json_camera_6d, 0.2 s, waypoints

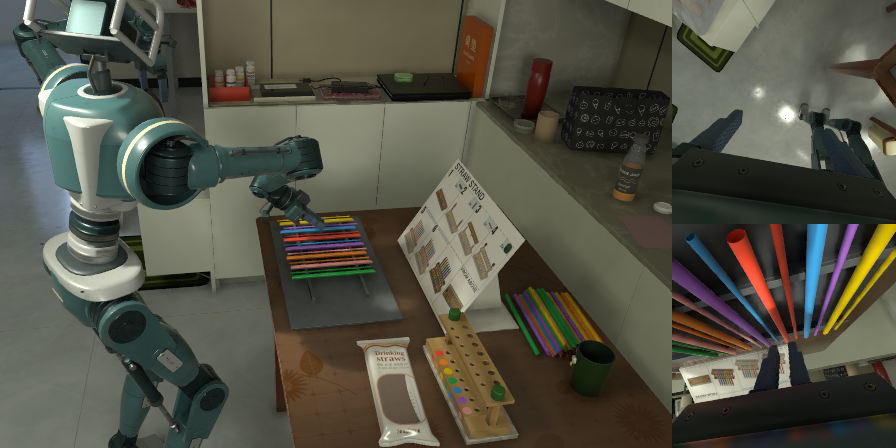R -46 -2 1794, 72 51 48, -18 -53 83, 14. L -547 -396 1891, -4 85 52, 66 42 -62, 110. Base. Camera 1766, 4 -85 -52
{"right": {"position": [-0.046, -0.002, 1.794], "rotation": [-0.671, 0.684, 0.286, -0.182, -0.526, 0.831], "gripper": 0.014}, "left": {"position": [-0.547, -0.396, 1.891], "rotation": [0.749, -0.316, 0.582, 0.661, 0.415, -0.625], "gripper": 0.110}, "base": [0.000, 0.000, 0.000]}

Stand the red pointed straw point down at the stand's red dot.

{"right": {"position": [-0.046, 0.012, 1.801], "rotation": [-0.670, 0.688, 0.280, -0.192, -0.525, 0.830], "gripper": 0.014}, "left": {"position": [-0.547, -0.396, 1.891], "rotation": [0.749, -0.316, 0.583, 0.661, 0.416, -0.625], "gripper": 0.110}, "base": [0.000, 0.000, 0.000]}
